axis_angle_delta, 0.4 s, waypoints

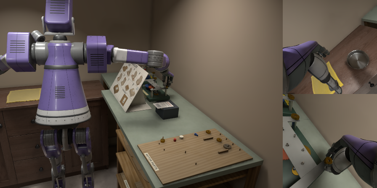R 292 -686 110, 0 0 -100, 60 -80 0, 19, tips 15 31 124, 23 65 125, 7 65 124, -10 41 58. L 495 175 246, 0 0 -100, -100 0 0, 96, tips 15 12 123, 21 -106 124, 4 -106 125, -13 -107 122. Base. Camera -1251 -187 725, 90 -18 -39, -18 -98 4

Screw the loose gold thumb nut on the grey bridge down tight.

right position: 0.2 0.0 -0.2; rotation: 0.01 0.00 -1.00 48.8; gripper: 0.4; thumb: 0.2 1.5 -0.5; index: -0.1 -0.8 -0.2; middle: 0.0 -0.6 -0.2; ring: -0.1 0.1 -0.2
left position: 0.0 0.0 -0.1; rotation: 0.15 0.88 -0.46 0.1
base: -0.1 0.0 0.0
